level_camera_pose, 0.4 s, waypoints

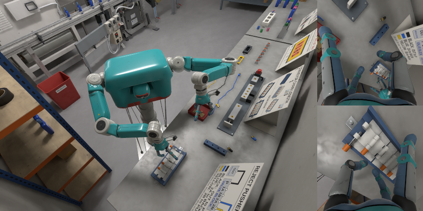R -61 936 418, 19 97 -17, -62 -1 -79, 18, tips 0 -16 123, 90 0 114, 0 15 123, -96 0 109. L 185 793 588, 14 92 -38, 77 -34 -54, 46, tips 0 29 123, 94 0 110, 0 -30 123, -96 0 108. Camera 995, -8 76 64, 99 11 0
R485734354519597483438499421018t500500500i500500500m500500500r500500500 L546698397514592462577466446046t500500500i500500500m500500500r500500500

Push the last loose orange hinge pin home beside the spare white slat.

R492735372518597485438499421017i504500497 L546698397514592462577466446045i502500498
